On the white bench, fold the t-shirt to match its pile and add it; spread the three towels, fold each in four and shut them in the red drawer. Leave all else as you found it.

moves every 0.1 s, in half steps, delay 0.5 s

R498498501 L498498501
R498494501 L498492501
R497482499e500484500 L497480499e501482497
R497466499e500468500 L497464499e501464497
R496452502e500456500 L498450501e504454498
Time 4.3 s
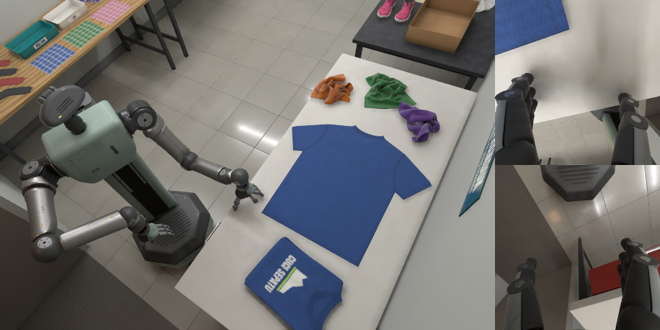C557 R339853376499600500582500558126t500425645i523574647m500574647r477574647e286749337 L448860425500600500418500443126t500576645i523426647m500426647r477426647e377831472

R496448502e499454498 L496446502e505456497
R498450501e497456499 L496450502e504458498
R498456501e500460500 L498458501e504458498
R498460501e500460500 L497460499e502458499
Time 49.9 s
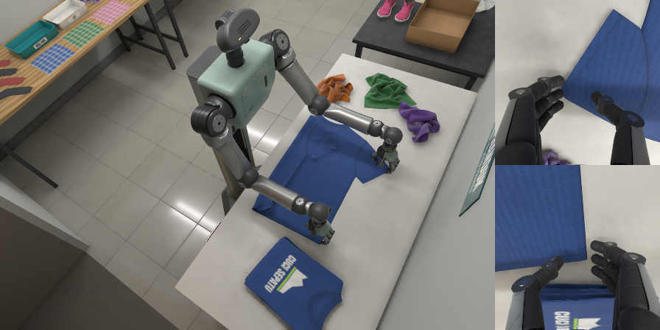C557 R528855374502600498583497444042t500469645i523529646m500529647r477529646e455810429 L618856458502600498420502560042t500531644i523471646m500471647r477471647e542794512

hold
R498498501
L498498501
hold
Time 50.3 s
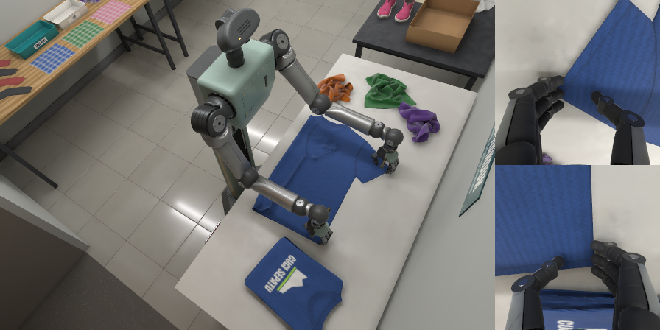C557 R527859375500600500583500444042t500469645i523529646m500529647r477529646e454810429 L619859460500600500417500556042t500531644i523471646m500471647r477471647e544793512

R498498501
hold
hold
hold
hold
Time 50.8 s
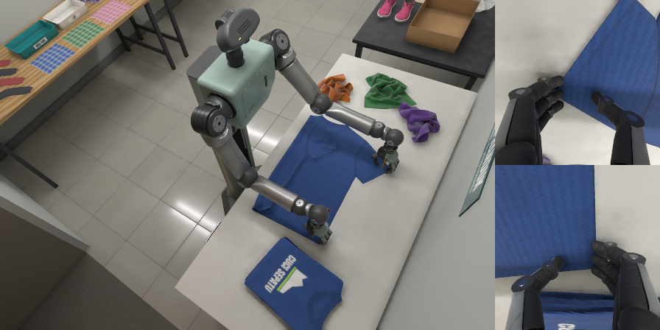C557 R527860375500600500583500444042t500469645i523529646m500529647r477529646e454810429 L619860460500600500417500556042t500531644i523471646m500471647r477471647e544793512

R499500503 L497500502
R499504503 L497504502
R498504501 L498504501
R498504501 L498502501
R498504501 L498502501
R498504501
R498504501 Lt500500501
L498502501
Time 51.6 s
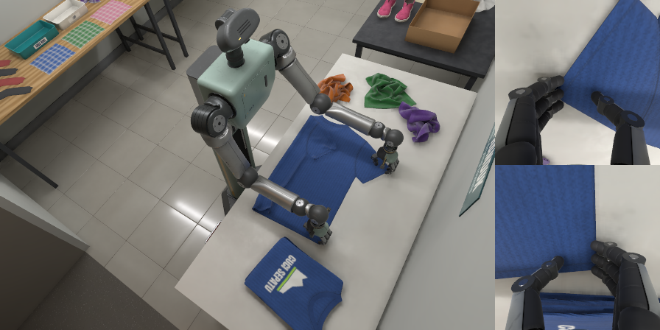C557 R527861376500600500583500444042t500469645i523529646m500529647r477529646e454810430 L619861460500600500417500556042t500531644i523471646m500471647r477471647e544793512

hold
hold
hold
R498504501
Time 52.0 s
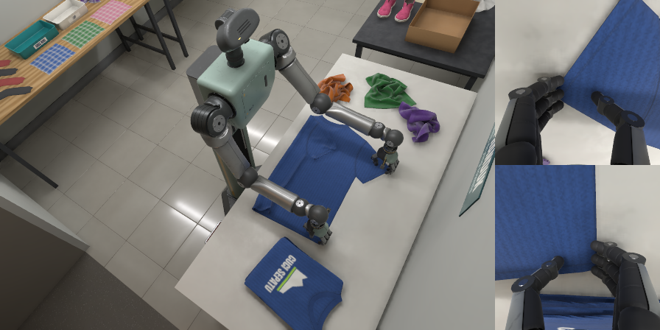C557 R527861376500600500583499444042t500469645i523529646m500529647r477529646e454810429 L619861460500600500417500556042t500531644i523471646m500471646r477471647e544793512

Rt500502500i500498500m500498500r500498500 L497502502t500497500i500502500m500502500r500503500
R495504503t500505500i500495500m500495500r500496500 L495502503t500495500i500504500m500504500r500505500
R493504504 L492504506t500495500i500504500r500505500
R492504506t500505500i500495500m500495500r500496500 L492504506t500495500i500504500m500504500r500505500
R492504506t500505500i500495500m500495500r500496500 L492504506t500495500i500504500m500504500r500505500
R490506507t500505500m500495500r500496500 L490504507t500495500i500504500m500504500r500505500
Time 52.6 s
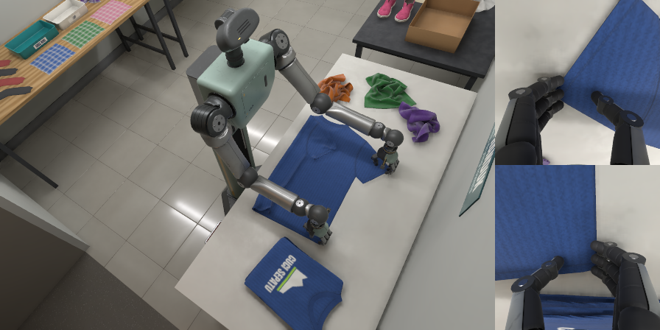C557 R527861376500600499583499444041t500469645i523528646m500529647r477528646e454810429 L618861460500600500417500556041t500530645i523472646m500471646r477472647e544793512

R490506507t500505500i500495500m500495500r500496500 L490504507t500495500i500504500m500504500r500505500
R490504507t500505500i500496500m500496500r500496500 L490504507t500495500i500504500m500504500r500505500
R492504506t500504500i500496500m500496500 L492504506t500496500i500504500m500504500r500505499
R492506506t500504500i500496500m500496500r500496500 L491504504t500496501i500504501m500504501r500505500
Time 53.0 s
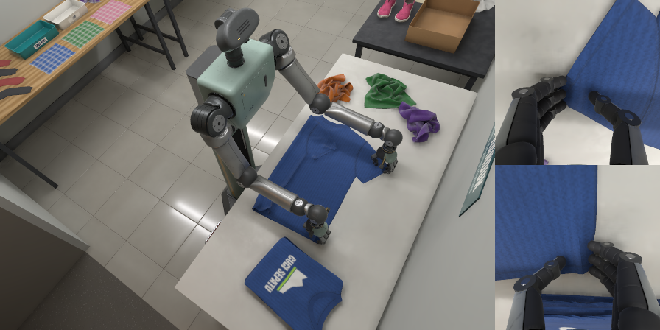C557 R526861376500600500583499444032t500474645i523523646m500524646r477524646e453811430 L618861461500600500417500556032t500525645i523476646m500475646r477477647e543794512

R490506507t500504500i500496500m500496500 L489506505t500496501i500504501m500504501r500505500
R490504507i500496501m500496501r500497501 L490506507t500496500i500505500m500504500r500504500
R492504506t500503501i500496501m500496501r500497501 L492506506t500496500i500506500m500505500r500505500
R493506504t500503501i500495500m500496500r500496501 L493504504t500496500i500506499m500505500r500505500
